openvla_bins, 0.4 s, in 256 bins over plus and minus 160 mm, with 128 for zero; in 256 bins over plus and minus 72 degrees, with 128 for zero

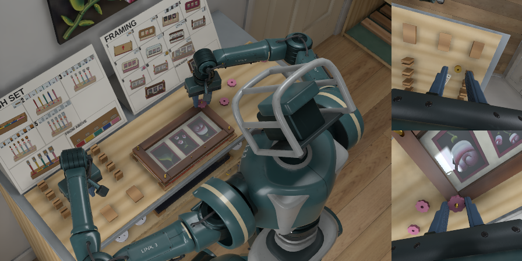R 20 -97 1897, -4 56 83, -94 27 -22, 32. L -317 190 1611, -3 55 84, -74 55 -39, 35. Base. Camera 1588, 3 -55 -83

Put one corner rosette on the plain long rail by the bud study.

128 128 128 128 128 128 97 128 128 128 128 128 128 81 128 128 128
